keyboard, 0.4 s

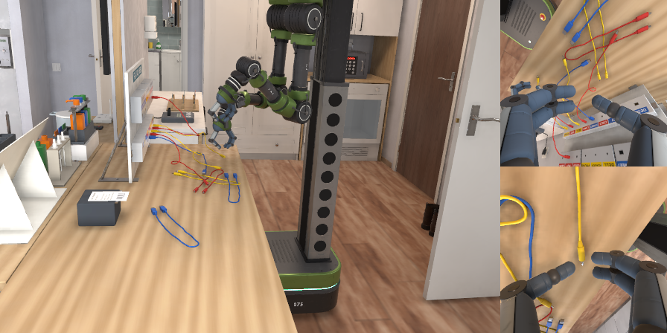R -98 588 2029, 8 100 -6, 83 -3 56, 21, tips 0 -20 130, 12 18 131, -12 19 131. L -102 394 1742, -25 94 23, -67 0 -74, 21, tips 0 19 130, 12 -19 131, -12 -19 131. Base. Camera 1429, 1 31 95, 100 -5 0

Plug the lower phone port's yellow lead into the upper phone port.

R> a1 f1 w1 L> w1 x1
